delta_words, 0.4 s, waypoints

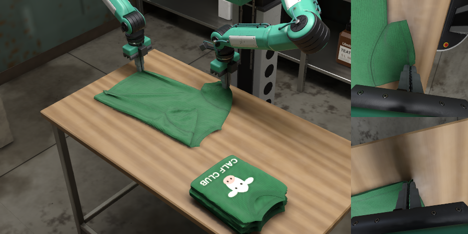R -198 1152 1834, 4 100 4, 73 -6 69, 3. L 135 1131 1659, 4 100 5, 72 -6 69, 3. Base. Camera 1177, -3 61 79, 100 5 0

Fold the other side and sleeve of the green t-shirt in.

R left 7 up 16 near 8 tipaway 4 tipright 4 close 2 L left 17 up 39 near 19 tipaway 4 tipright 4 close 1 B500500500
